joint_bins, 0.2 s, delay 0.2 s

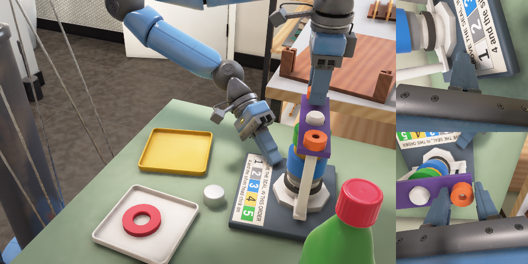R joints -18 53 43 0 -96 13, 678 -24 1058, 0 0 -100, -9 100 0, 40. L joints -14 14 58 54 -30 24, 617 -16 876, 61 -58 -54, -40 37 -84, 0. Torso joints 806. Base. Camera 644 -693 1418, -23 78 -58, 96 28 -1

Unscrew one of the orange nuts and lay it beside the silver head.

128 128 128 128 128 128 1 128 128 128 128 128 128 0 128 128 128 128
